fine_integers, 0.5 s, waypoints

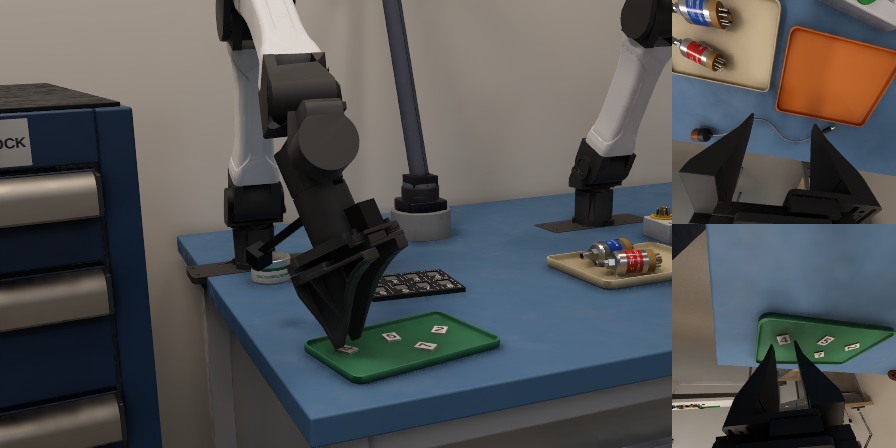R 455 -302 24, 38 25 -89, -57 82 -1, 26. L 397 294 117, -4 -3 -100, 0 100 -3, 75. Camera 1193 -560 310, -92 32 -21, 33 94 -4
45522,-30236,2385,-8011,25590,1820,2603,39742,29384,11739,-14,-31031,475,7500

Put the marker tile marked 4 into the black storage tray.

45525,-30233,1785,-8025,25744,1909,1299,39741,29381,11739,-16,-31031,475,7500
